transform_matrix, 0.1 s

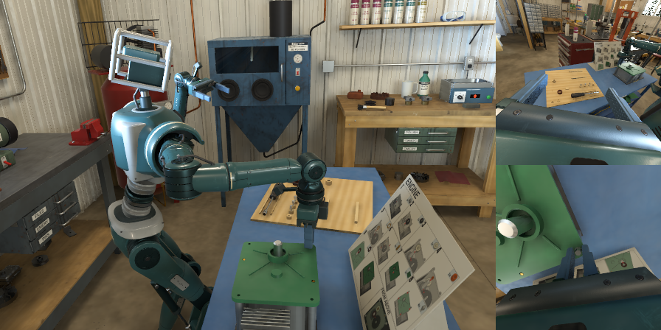R 256 -629 136, 1 0 -100, 72 69 1, 16. L 366 146 390, 41 -88 -24, -91 -39 -12, 110. Base. Camera -262 -1282 682, 44 82 -37, 88 -48 -4
right matrix: -0.692 0.722 0.011 0.256 0.722 0.692 0.001 -0.629 -0.007 0.008 -1.000 0.136; gripper: 0.016
left matrix: -0.008 -0.914 0.405 0.366 -0.267 -0.389 -0.882 0.146 0.964 -0.115 -0.241 0.390; gripper: 0.110
base: 0.000 0.000 0.000

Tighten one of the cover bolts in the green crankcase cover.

right matrix: -0.688 0.726 0.011 0.256 0.726 0.688 0.000 -0.629 -0.007 0.008 -1.000 0.136; gripper: 0.002
